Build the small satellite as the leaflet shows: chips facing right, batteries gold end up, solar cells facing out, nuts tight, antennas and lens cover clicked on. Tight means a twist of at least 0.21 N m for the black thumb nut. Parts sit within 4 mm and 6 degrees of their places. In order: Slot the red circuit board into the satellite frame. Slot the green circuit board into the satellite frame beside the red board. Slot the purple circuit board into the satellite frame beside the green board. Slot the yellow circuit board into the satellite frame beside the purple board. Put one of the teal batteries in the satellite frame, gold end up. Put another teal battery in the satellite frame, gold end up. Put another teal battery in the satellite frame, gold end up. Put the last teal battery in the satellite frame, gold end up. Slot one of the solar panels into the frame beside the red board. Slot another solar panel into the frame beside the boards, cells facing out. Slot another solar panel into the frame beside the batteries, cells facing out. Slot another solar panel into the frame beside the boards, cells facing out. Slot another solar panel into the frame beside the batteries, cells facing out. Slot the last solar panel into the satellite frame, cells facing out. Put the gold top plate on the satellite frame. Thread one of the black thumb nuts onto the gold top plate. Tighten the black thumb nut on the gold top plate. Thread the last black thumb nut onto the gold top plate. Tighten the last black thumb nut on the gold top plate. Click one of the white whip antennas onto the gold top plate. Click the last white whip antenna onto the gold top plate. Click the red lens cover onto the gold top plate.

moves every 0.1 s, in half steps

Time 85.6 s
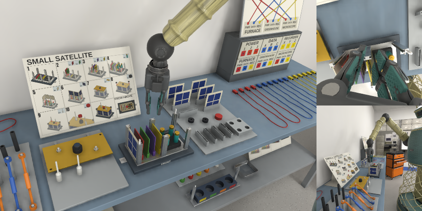C535 R506642444500600500600500499024e589497441

R538498564500536500500
R540498562500534500500
R540500562500534500500
R538500564500536500500e521494515
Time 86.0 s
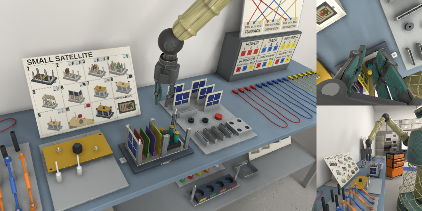C535 R516642460500600500595500468024e595495444

R538500564502536499500e521496518
R540500562502536499500
R540500562500534500500
R540500562500534500500
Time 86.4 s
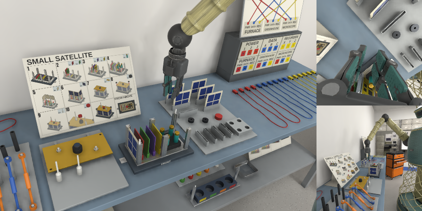C535 R525642474500600500583500444024e599494448

R540500562500536500500
R538500564500536500500e517502515
R537502562502534499500e516504518
R539504561502534499500e513504518
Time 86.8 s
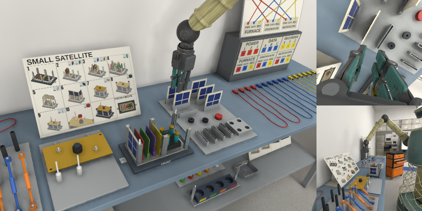C535 R534643488500600500564500424024e604494452

R538508559500532500500e510506515
R528514548500526500500e504512514
R520518532500518500500
R510512515502510499500
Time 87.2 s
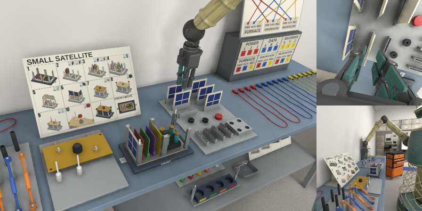C535 R540646499500600500548500412024e605496455

hold
hold
hold
hold
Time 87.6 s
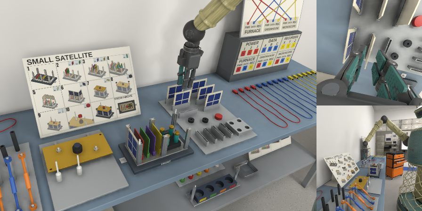C535 R540646499500600501547500412024e605496455

hold
R499518498
R498536497
R498540497498500501500
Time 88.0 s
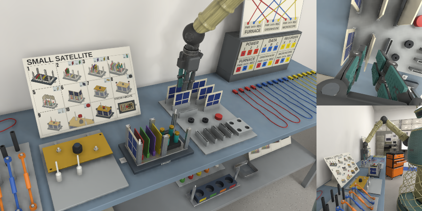C535 R540650499500600500547500412024e602499456

R498532497498500501476
R501516497
R501504497
hold
